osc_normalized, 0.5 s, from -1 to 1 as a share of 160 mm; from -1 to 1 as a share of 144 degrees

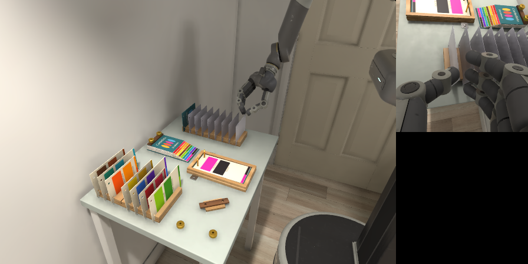R 538 -80 121, 30 66 -69, 95 -26 17, 7, tips 0 -16 175, 30 14 178, 0 15 178, -30 14 178. Base. Camera 369 869 599, 32 -79 -53, -93 -37 -1

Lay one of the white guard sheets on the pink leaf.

[-0.008, 0.005, -0.070, 0.002, 0.000, 0.001, 0.91, 0.000, 0.000, 0.000, 0.000, 0.000, 0.000, 0.000, 0.000, 0.000, 0.000, 0.000, 0.000, 0.000, 0.000, 0.000]
